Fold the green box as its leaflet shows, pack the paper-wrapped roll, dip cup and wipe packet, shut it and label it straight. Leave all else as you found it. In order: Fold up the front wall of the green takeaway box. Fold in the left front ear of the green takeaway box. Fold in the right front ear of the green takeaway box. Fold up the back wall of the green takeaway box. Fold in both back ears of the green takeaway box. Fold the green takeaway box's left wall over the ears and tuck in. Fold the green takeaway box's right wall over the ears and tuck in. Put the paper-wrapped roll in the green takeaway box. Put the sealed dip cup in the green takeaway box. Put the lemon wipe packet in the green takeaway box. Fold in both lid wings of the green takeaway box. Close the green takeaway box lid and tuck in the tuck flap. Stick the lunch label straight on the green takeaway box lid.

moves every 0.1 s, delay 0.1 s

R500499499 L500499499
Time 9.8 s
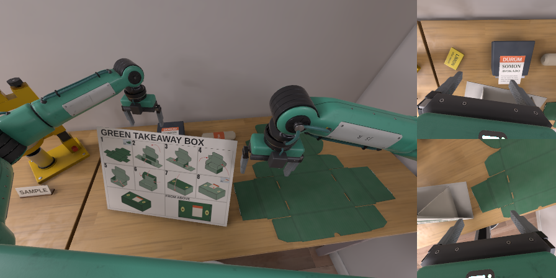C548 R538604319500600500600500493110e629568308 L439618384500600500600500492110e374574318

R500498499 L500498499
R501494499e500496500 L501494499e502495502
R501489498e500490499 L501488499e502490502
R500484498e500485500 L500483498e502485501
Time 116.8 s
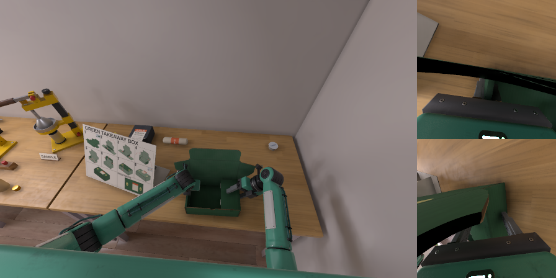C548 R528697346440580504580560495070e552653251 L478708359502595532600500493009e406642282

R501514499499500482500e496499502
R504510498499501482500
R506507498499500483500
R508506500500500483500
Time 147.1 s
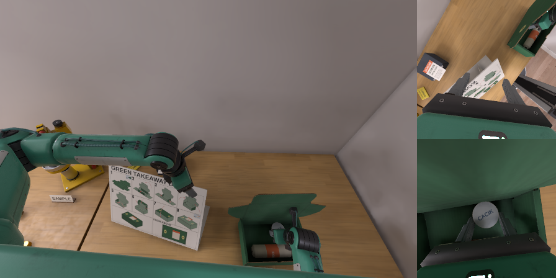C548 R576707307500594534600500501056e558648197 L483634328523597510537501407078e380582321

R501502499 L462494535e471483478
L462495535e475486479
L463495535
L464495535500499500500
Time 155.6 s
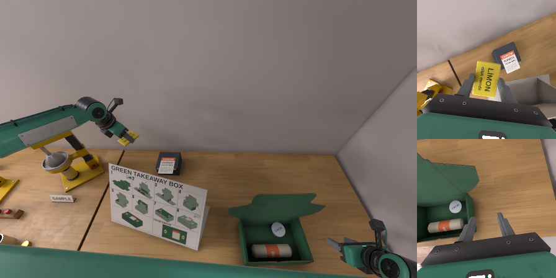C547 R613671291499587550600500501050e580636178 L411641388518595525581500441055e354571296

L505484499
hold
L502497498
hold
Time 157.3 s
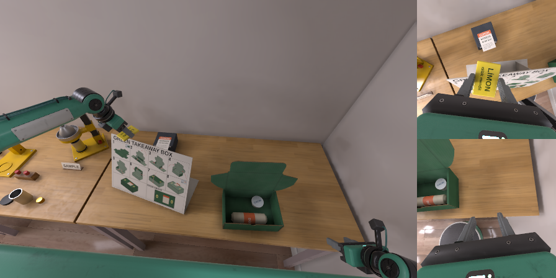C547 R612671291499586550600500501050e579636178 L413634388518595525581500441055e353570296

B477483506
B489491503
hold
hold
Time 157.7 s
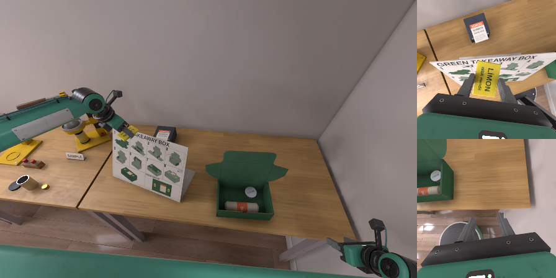C547 R612671292499586551600500501050e578636180 L413633388518595525581500441055e352570298

hold
hold
hold
hold
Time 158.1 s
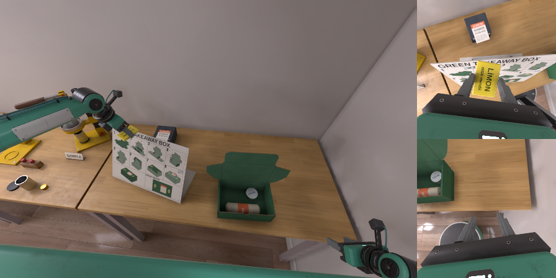C548 R613671290500587550600500501050e580636176 L413635387519595524581499441055e354570295

hold
hold
hold
L501499499
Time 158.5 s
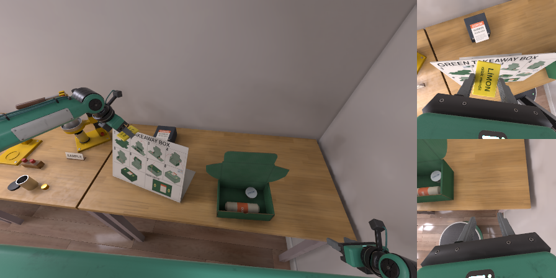C547 R612671291499586550600500501050e579636178 L413634388518595525581500441055e353570296

R500499501500498500500 L505497494
R499498505501496501500 L510496489
R497498511501492501500 L517496482
R495498518501489501500 L524495476
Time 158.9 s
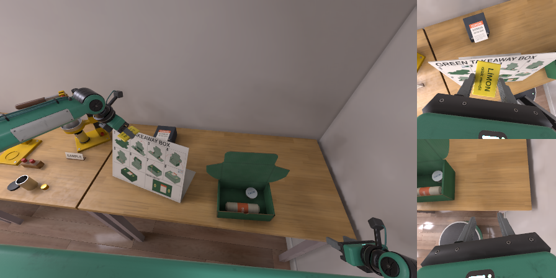C548 R612670292498586550600501504050e582636178 L415634386519595525581500441055e353570295

R494497524501486501500 L531493470
R493495526501483502500 L535493466500499500500
R493495527501482502500 L538493463
R492495527502482502500e530503530 L538492462
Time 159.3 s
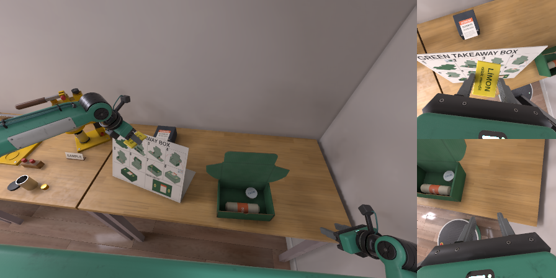C548 R609669302486585550597502524050e594637186 L427631374518595525581500442055e352569293

R491495527502482502500e527503532 L538492462
R491495527501482502500 L538492463
R492495527501482502500 L538493463e509502514
R493496526502483502500 L537493464500499500500
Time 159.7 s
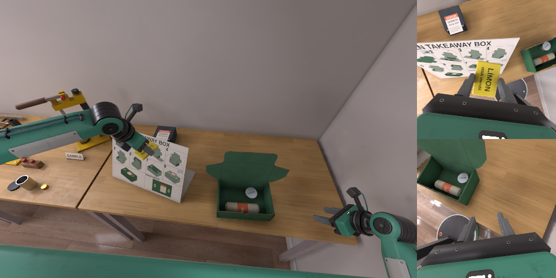C547 R605668314470584546587504550050e607638199 L443628357518595525581500442055e354571296

R492496526502483502500 L538496464500498500500
R492495526502482502500 L539499466500496500500
R492495526501482502500 L540505471499493500500
R492495526501483502500e513499541 L541511475499489500500
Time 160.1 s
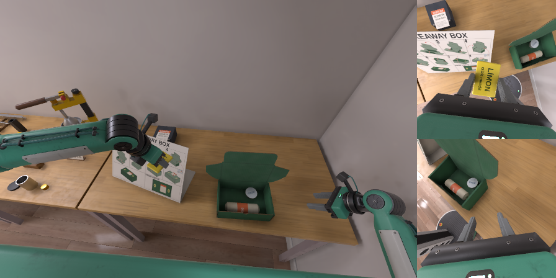C548 R601666326457582538570504571050e617637214 L459627342517595526583501445055e360574304

R493495526502483502500e509499541 L542517479500486500500
R493495525502483502500e508497541 L542521481500485499500
R493495525502482502500e507495543 L541523482500484499500
R492495525502482502500e505495544 L541524484500484500500
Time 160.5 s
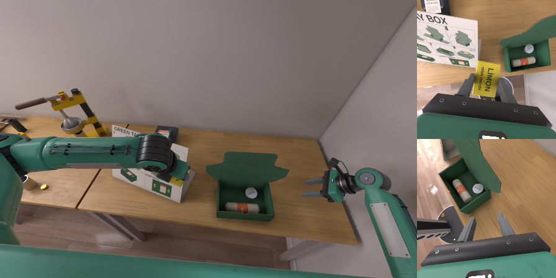C548 R598664338446580526549504587050e621636231 L477634333512595528592500462055e378585318

R492495524501483501500e502494544 L539525490500487500500
R493495524501483501500 L538528496500489500500
R493495522502485502500 L535530504501492499500e540521507
R494495519502487502500 L533533510501495499500
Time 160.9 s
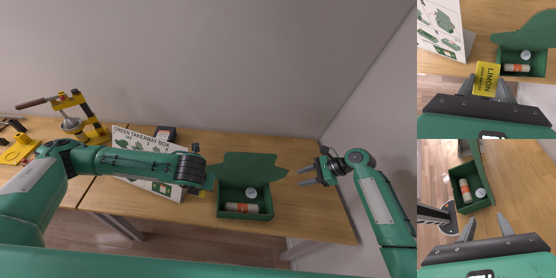C548 R594663349438578512523503597050e623633250 L494645329505595530598501482055e400599326

R495496513501491501500 L532533515500497500500
R496497508501494500500 L531535516500498500500
L532535517
R499499500500499500500 L531535517500498499500e532513499
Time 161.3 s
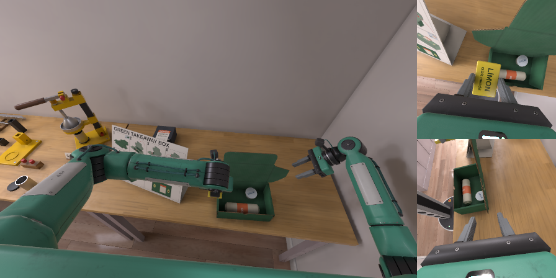C548 R593662356436576504508502600050e622631260 L509660335503595530599501488055e415607327

L531534518e534511499
L530534518501498499500e534511497
L527530516
L522524513500499499500
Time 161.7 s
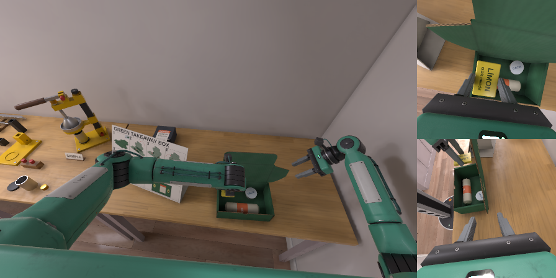C548 R592662356435576503507502600050e622631261 L524676342502595531600501491055e430612326

L515517509
L508510506
L503504503
hold
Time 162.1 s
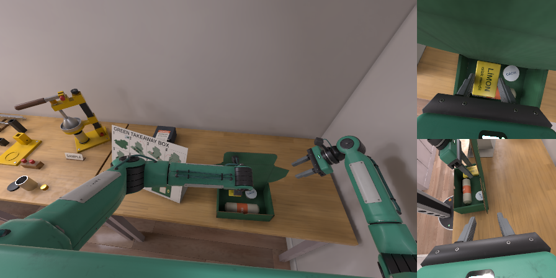C548 R592662356435576503507502600050e621631261 L531685347502595530600500492055e438615324

hold
hold
hold
R498497498 L498499499
L497500499
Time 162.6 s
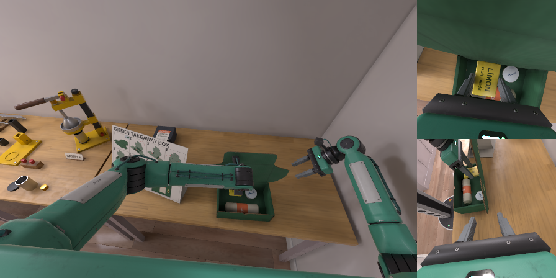C548 R592662356435576503507502600050e621631261 L532685347503595530600500492055e439615324

hold
R498498499
hold
hold
R499499499 L500510500500499500500
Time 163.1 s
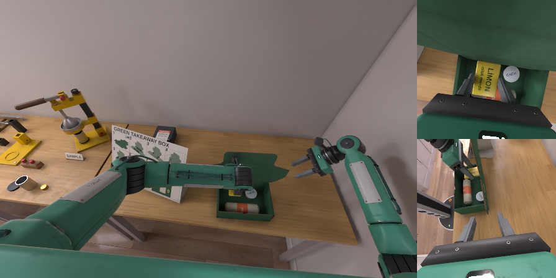C548 R592661356435576503507502600050e622631261 L531685347503595530600500492055e438615324

L501522501
L501535501e511511491
L500542500e512513490
L498539499e511513489
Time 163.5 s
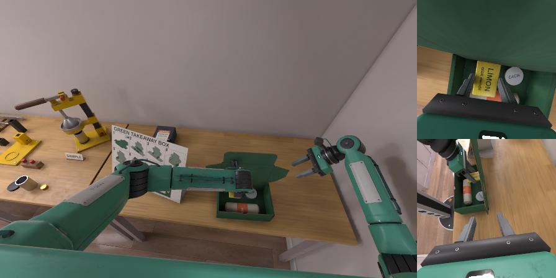C548 R592661356435576503507502600050e622631261 L532694348502595530600500493055e441619321

L499529499e509510490
L499518499e507506494
L499510499
L499504499
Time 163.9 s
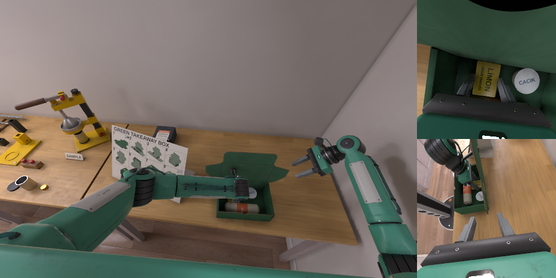C548 R592661356435576503507502600050e621631261 L532708348502595530600500493055e444623317

hold
hold
L499499499500500500510
hold
